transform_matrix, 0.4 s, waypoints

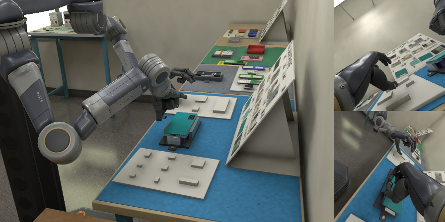R 418 23 62, -1 6 -100, -9 99 6, 4, tips 18 33 107, 19 59 108, 7 45 64, -9 41 58, -21 40 53. L 440 264 79, 89 -21 -41, -40 10 -91, 61, tips 15 -9 124, 24 -85 125, 7 -85 125, -10 -40 66, -21 -39 59. Base. Camera 749 -922 528, -29 87 -40, 95 30 -4
right matrix: -0.996 -0.086 -0.008 0.418 -0.086 0.995 0.055 0.023 0.004 0.056 -0.998 0.062; gripper: 0.004; thumb: 0.018 0.033 0.107; index: 0.019 0.059 0.108; middle: 0.007 0.045 0.064; ring: -0.009 0.041 0.058; little: -0.021 0.040 0.053
left matrix: -0.239 -0.397 0.886 0.440 -0.971 0.104 -0.215 0.264 -0.007 -0.912 -0.410 0.079; gripper: 0.061; thumb: 0.015 -0.009 0.124; index: 0.024 -0.085 0.125; middle: 0.007 -0.085 0.125; ring: -0.010 -0.040 0.066; little: -0.021 -0.039 0.059
base: 0.000 0.000 0.000

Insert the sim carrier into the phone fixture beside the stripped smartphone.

right matrix: -0.994 -0.110 -0.008 0.412 -0.110 0.991 0.075 0.099 0.000 0.076 -0.997 0.054; gripper: 0.000; thumb: 0.018 0.035 0.106; index: 0.019 0.055 0.106; middle: 0.007 0.045 0.065; ring: -0.010 0.041 0.058; little: -0.020 0.040 0.054
left matrix: -0.239 -0.397 0.886 0.441 -0.971 0.103 -0.216 0.265 -0.006 -0.912 -0.410 0.079; ring: -0.010 -0.040 0.067
